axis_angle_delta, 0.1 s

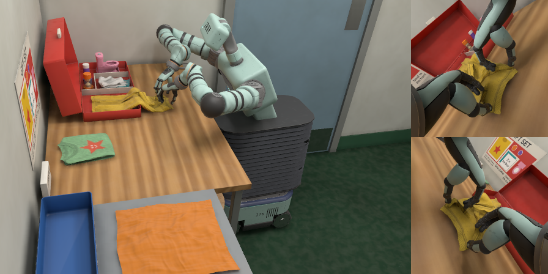R 502 -30 820, 5 10 -99, 90 42 9, 31, tips 13 18 104, 18 61 106, 3 61 105. L 503 54 819, 5 -11 -99, -90 42 -9, 30, tips 12 -18 104, 18 -61 105, 4 -61 105. Base. Camera 836 1610 1671, -27 -79 -55, -96 28 7

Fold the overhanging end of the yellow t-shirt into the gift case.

right position: 0.0 0.1 -0.9; gripper: 3.0; thumb: 0.0 0.0 0.0; index: 0.0 0.0 0.0; middle: 0.0 0.0 0.0
left position: 0.0 0.1 -0.9; gripper: 3.0; thumb: 0.0 0.0 0.0; index: 0.0 0.0 0.0; middle: 0.0 0.0 0.0
base: 0.0 0.0 0.0
